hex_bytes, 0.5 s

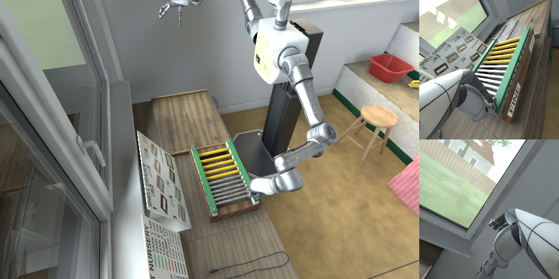R -230 608 1558, -41 90 -12, -90 -43 -11, 104, tips 9 -10 133, 25 112 135, 7 113 135, -11 113 131. L 216 988 585, 0 100 0, 93 0 -37, 0, tips 17 -43 132, 18 -58 134, 7 -47 78, -11 -44 69. Base. Camera 1101, 0 73 69, 100 0 0

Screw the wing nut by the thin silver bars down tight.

8058048048008008000008008008008008008008008008008008008007FB7F480E804802EE4F0E7F48AF83B7E273183C8007FA82F8007FF82B800800800
